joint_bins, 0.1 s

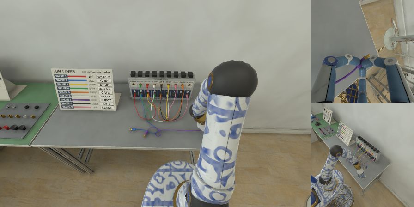R joints 5 27 -3 131 111 -32 19, 411 -181 914, 6 -53 -84, -82 -51 27, 8, tips 0 -14 133, 7 4 128, -12 8 133. Torso joints 571. Base. Head 0 48. Camera 19 151 1594, 67 0 -74, 0 -100 0

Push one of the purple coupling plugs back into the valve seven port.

131 130 119 126 123 136 122 0 128 128 128 128 128 128 128 128 128 128 128 128 128 128 128
